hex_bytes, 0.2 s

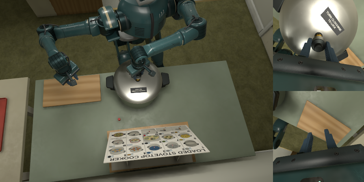R -324 921 386, 0 100 -1, -64 -1 -77, 34. L 16 931 426, 0 100 0, -80 0 -60, 37. Base. Camera 1962, 1 94 34, 100 -1 0

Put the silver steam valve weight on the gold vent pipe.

800800800800800800B0280280083A800800800BFB800800800
